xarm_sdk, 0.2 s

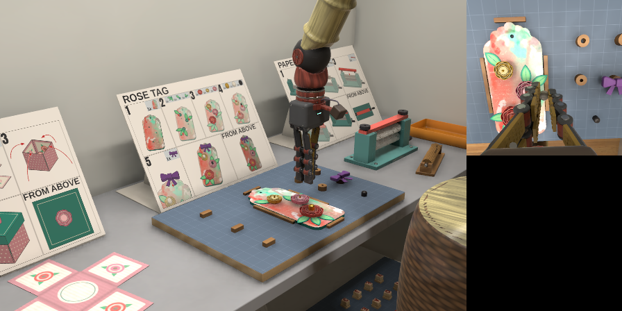R 543 -90 92, 0 -1 -100, 5 -100 1, 12. Camera -247 859 582, 70 -63 -34, -67 -74 -1
arm.set_servo_cartesian([542.9, -89.9, 91.7, 179.6, -0.1, 2.7])
arm.set_gripper_position(75)

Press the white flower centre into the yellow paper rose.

arm.set_servo_cartesian([565.1, -42.2, 88.0, 180.2, -0.4, 2.8])
arm.set_gripper_position(0)
